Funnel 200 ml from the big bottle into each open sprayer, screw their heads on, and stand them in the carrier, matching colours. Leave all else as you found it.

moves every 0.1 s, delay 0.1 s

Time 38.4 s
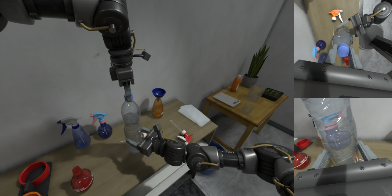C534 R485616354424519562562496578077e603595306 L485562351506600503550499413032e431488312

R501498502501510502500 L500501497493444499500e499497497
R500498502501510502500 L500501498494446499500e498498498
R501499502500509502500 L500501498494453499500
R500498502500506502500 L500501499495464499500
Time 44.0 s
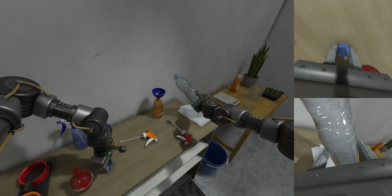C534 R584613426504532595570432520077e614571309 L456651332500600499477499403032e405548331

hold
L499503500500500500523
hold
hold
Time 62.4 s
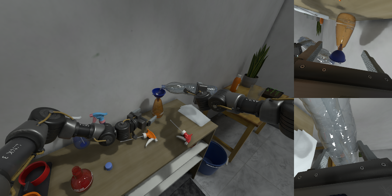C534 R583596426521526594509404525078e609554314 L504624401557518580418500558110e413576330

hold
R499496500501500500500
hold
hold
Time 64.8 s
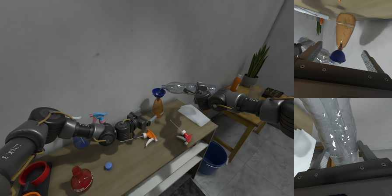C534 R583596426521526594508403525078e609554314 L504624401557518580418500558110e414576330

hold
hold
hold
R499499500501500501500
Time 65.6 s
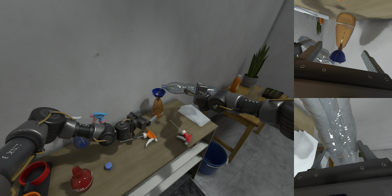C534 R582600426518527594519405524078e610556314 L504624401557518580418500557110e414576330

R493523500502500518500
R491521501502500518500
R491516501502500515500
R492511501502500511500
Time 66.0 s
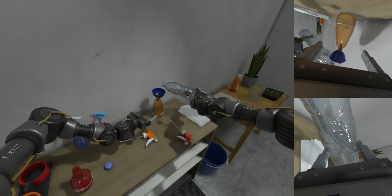C534 R579608426512530595539411523078e610564313 L504624401557518580418500558110e413576330

R495505500
hold
hold
hold
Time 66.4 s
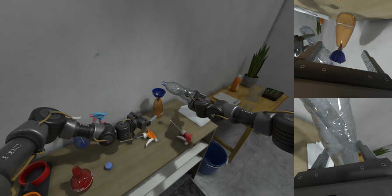C534 R578609426511529595543413522078e609566313 L504624401557518580418500558110e414576330

hold
R500498501501500499500
hold
hold
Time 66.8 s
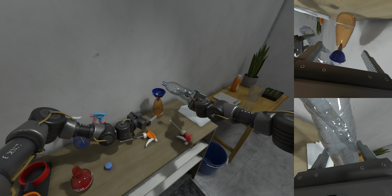C534 R578609426511529595543412522078e609566313 L504624401557518580418500558110e414576330

hold
hold
hold
hold
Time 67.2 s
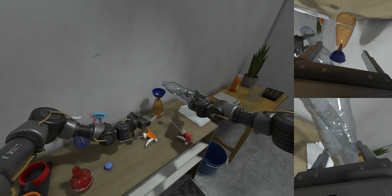C534 R578609426511529595543412522078e609566313 L504624401557518580418500558110e414576330

hold
hold
hold
hold
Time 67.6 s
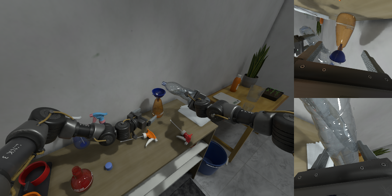C534 R578609426511529595543412522078e609566313 L504624401557518580418500558110e414576330

hold
hold
hold
hold
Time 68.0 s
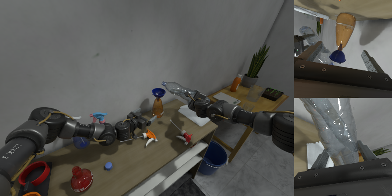C534 R578609426511529595543412522078e609566313 L504624401557518580418500558110e414576330

hold
hold
hold
hold
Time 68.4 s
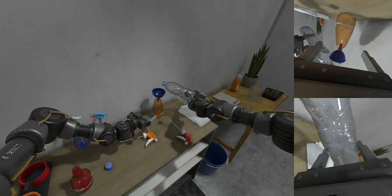C534 R578609426511529595543412522078e609566313 L504624401557518580418500558110e414576330

R502500500502500503500 L502493503499500501500
R505500499502500507500 L504483506497500502500
R509498499502500512500 L509470513494500504500
R510491499502500513500 L513463517491500507500
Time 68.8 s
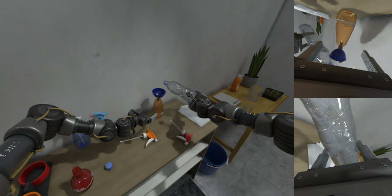C534 R580610426508529595551417522078e612567311 L506618403556523580418500558110e414570332

R508480500502500510500 L517456522489500509500
R504472500502500505500 L518457524486500510500
R501471500502500502500 L519461528485500510500e536446508
R499479500 L518467528484500511500e545453506
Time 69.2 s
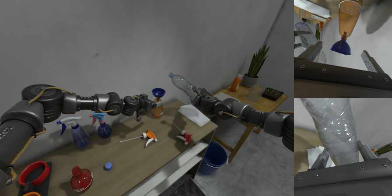C534 R582601426505529596559422520077e616564310 L513601413552542574418500558110e423551335

R499489500 L515479523486500510500e542467502
L511489516490500507500e532479500
L505498508495499504500
hold
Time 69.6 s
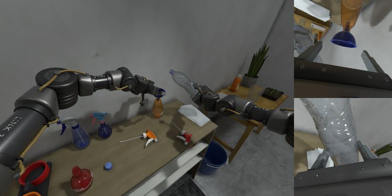C534 R582599425505529596560422520077e616562309 L518595420547557567418500558110e437542336

L497500500
hold
hold
hold
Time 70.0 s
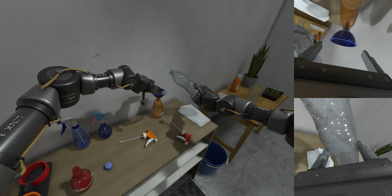C534 R582599426505529596559422520077e617562309 L518595420547558567418500557110e438542336

R501499501 L501502501
R501500501
R500499501
hold
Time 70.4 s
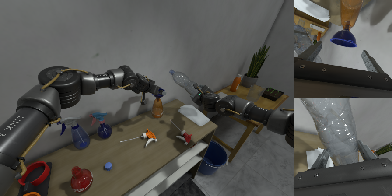C534 R582600426505529596560422520077e616563309 L518595420547558567418500557110e437542336

hold
L500504504
L503507509500501499500
L508512515
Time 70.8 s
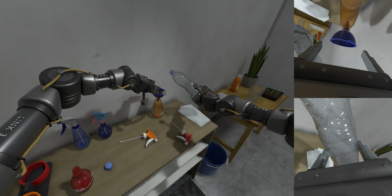C534 R582599426505529596560422520077e616563310 L519596422547557567418500558110e440544336

L511515518
L511515516
L508512513
L504507509
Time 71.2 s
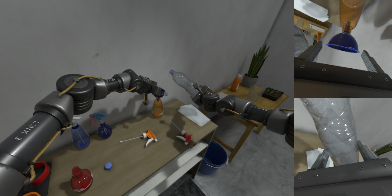C534 R582600426505529596560422520077e616563309 L522601427548557566419500558110e448549336

L501504505
L499501503
L499501502500500499471
L500501501
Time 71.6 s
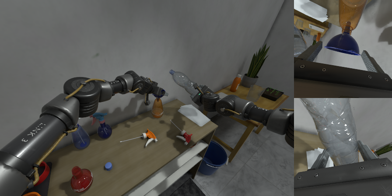C534 R582599426505529596560422520077e616563309 L523602429548557566419501558110e451551336

hold
hold
hold
hold
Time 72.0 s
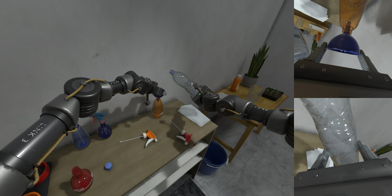C534 R582600426505529596560422520077e616563309 L523602429548557567419501558084e451551336

R498498499501499500500 L499500501
R495499493500497502500 L499496501
R490501485500493505500 L499491501
R483503471499487510500 L499482501
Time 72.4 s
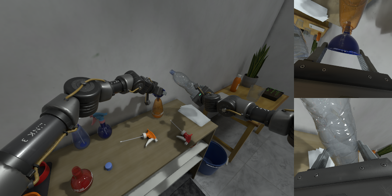C534 R581600423500530595562425524077e619563307 L523601429548557566419501558083e451550335

R478504460498482514500 L499475500
R474505452496479516500 L498474498500501501500
R471505448495477517500 L496479493499503501500
R470506447494477517500 L487489482498509502500
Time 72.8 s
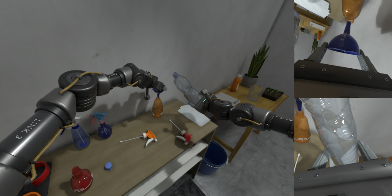C534 R570603403463532587567444549077e631564297 L522591427549558565420500560083e449543336

R469506446492476517500 L476496468497516503500
R469507445490476516500 L465502452497525504500
R469505444489476515500e518499479 L458504440496530504500
R471506443488477514500 L455507433496533503500
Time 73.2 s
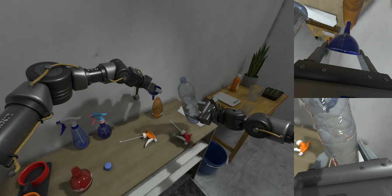C534 R559606381431531565556467576077e640566288 L509591407564563544444499583083e425537335

R473506443487477513500 L456507431497534502500
R475508442485476512500 L457507431498535501500e436491478
R475508442484476511500 L457506432498535499500e445491477
R475508442483476509500 L455506431498534497500
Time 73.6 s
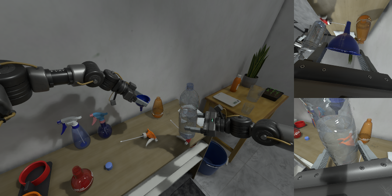C534 R550609361412530537536489593077e643567284 L495592384575565514481500598083e401534327

R474507441482476507500 L453505431499534495500
R475506441481476506500 L453505432499530494500
R476507441481476505500 L453505433499525494500
R478508441480476503500e490502513 L454505434499518496500
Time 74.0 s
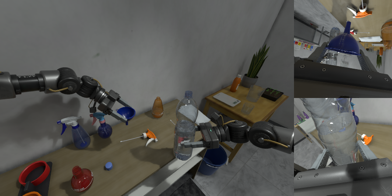C534 R541612338404527500504516599077e642568286 L477594357579559483521500598083e384535318

R478508440480476501500e487500517 L454505436499511497500
R479507440480476499500e485500518 L455505440499506499500
R479507439480476498500e482502520 L457506444
R480507440480476496500e477502523 L468505457500501500500e464511456
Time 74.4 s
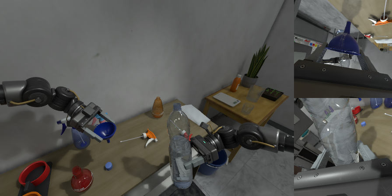C534 R531615312412522458471544585077e635568294 L457596331578558475531500595083e366535301

R481508441480475494500e472503526 L478504470
R483508443481476492500e469504527 L489503485
R484507448482478492500e468506524
R488505459486483494500e473506520
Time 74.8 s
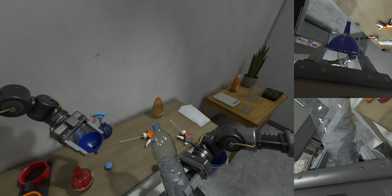C534 R525618293429518432456564563077e623569304 L453596325578558475531500595083e359538293

R493503471490488496500e481505513
R497501486495494497500e491503507
R499500495497497499500e496502503 L500501501
R500500500e501502499
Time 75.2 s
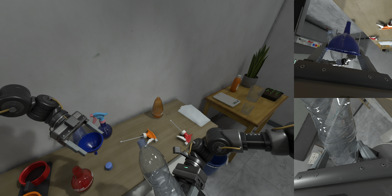C534 R523619285439515423452570552077e617570308 L453596325578558475531500595083e359538293

Re502501499
R501499500498500500500
hold
R500499501498500501500
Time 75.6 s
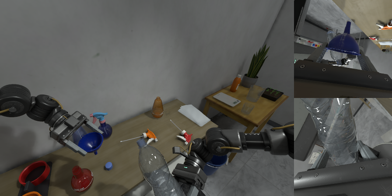C534 R523619285439515422452571552077e617570308 L453596325578558475531500595083e359538293

hold
R500500501
B500500504
B500500514
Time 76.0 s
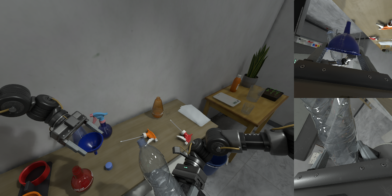C534 R523619285438514422451571551077e617571308 L453596325578558475531500595083e359538293

B500500531
R498499501 B500500547
L497502500 B500500560
B500500568
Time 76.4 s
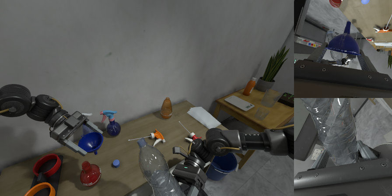C534 R523619285438514422451571551077e617571308 L453596325578558475531500595083e359538293

B500500573
B500500574
B500500570
B500500564
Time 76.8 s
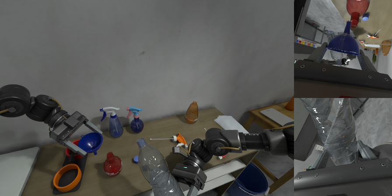C534 R523619285438514422451571551077e617571308 L453596325578558475531500595083e359538293

L500501501 B500500553
B500500540
B500500523
L502501501
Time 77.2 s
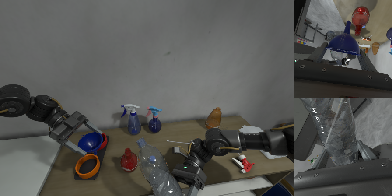C534 R523619285439514422451571551077e617571308 L453596325578557475531500595083e360538293

R502500501 L503501501
hold
hold
R500499501
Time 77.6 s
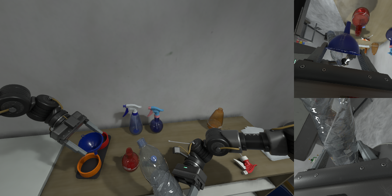C534 R523619285438514422451571551077e617571308 L453596325578558475531500595083e359538293

L499501501
hold
hold
hold
